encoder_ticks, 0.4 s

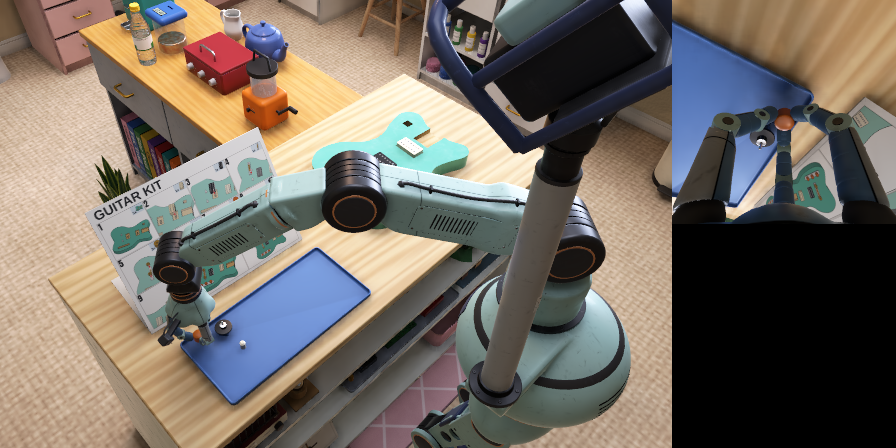R joints -48 65 55 -3 56 52, 444 500 44, 0 1 -100, 100 -3 0, 18, tips 0 -17 146, 15 9 146, -15 8 146. Torso joints 321. Base. Camera -225 743 1105, 49 -47 -74, -68 -73 1
1504,2791,2678,2010,2689,2635,18,0,-17,146,15,9,146,-15,8,146,321,0,0,2048

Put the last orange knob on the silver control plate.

1544,2654,2859,2011,2644,2597,3,0,-12,144,7,4,142,-7,4,142,321,0,0,2048
